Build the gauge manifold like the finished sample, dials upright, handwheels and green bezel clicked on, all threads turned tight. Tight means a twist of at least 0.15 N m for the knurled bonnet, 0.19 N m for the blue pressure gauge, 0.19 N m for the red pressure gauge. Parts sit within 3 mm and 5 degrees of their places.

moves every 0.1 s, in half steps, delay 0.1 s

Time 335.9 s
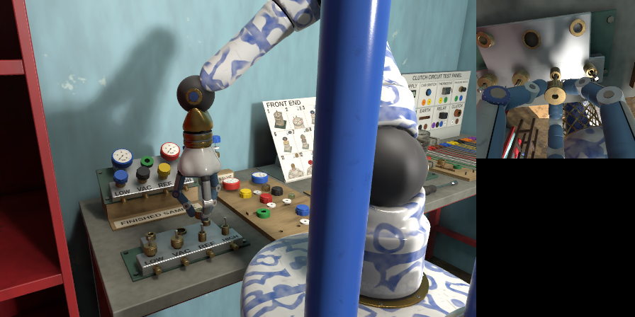C517 R482582422500600500599500486021t500480646i516509646m486508646e547472415

R500516500499510502500e500512515
R502534499499518502500e495522528
R502538499500520500500e488518522
R501534498500520500500
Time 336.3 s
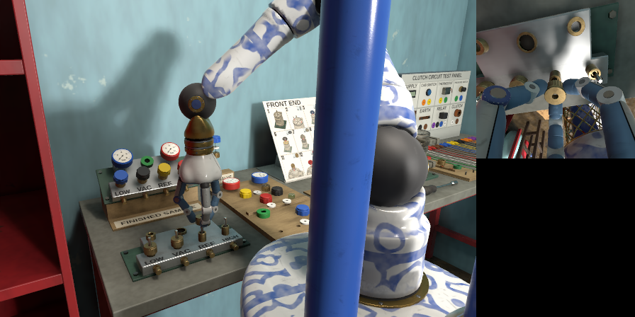C517 R482587422500600500597500477021t500480646i516509646m486508646e547474418

R501522498500512500500
R500512500500504500500
R500508500
R500506500
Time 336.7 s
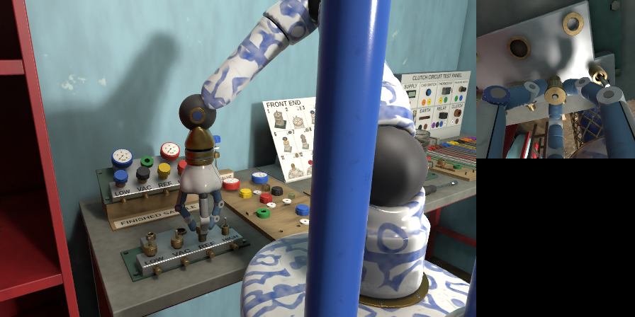C517 R482591421500600500595500470021t500480646i516509646m486508646e544476420

hold
hold
hold
R500506500
R500514500
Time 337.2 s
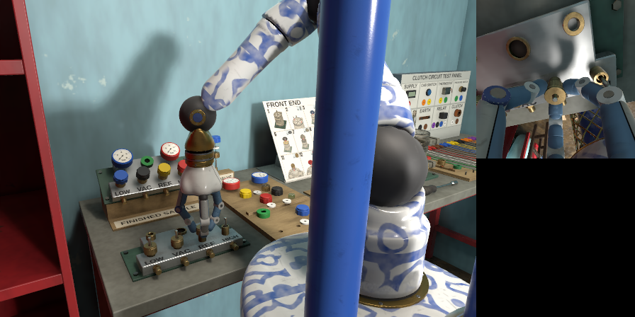C517 R482592421500600500595500470021t500480646i516509646m486508646e544476420

R500512500
R501506498500506500500
R501504498500540500500
R500504500500578500500
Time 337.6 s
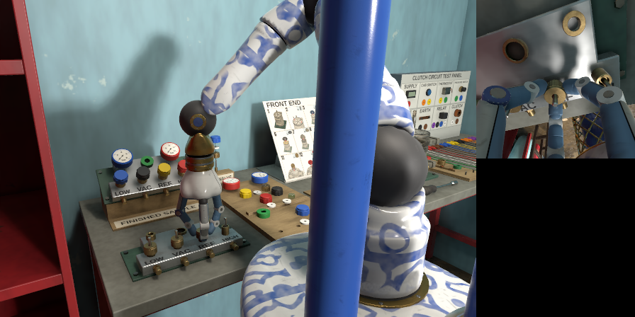C517 R482594421500600500594500465020t500480646i517508646m486508646e542477421

R500502500501604498500m515490492
R500502500499616498500
R500504500498620499500
R501504498500618500500
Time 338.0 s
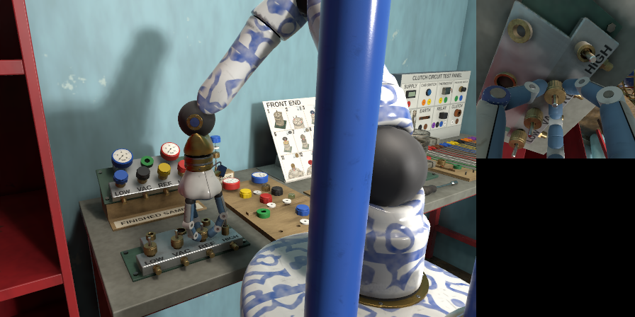C517 R481594421500600500542500409020t500480646i516508646m485508646e537473415

R502502499501620498500
R502502501501620498500
R502504501500620500500t500515493m517490490
R502504501500620500500
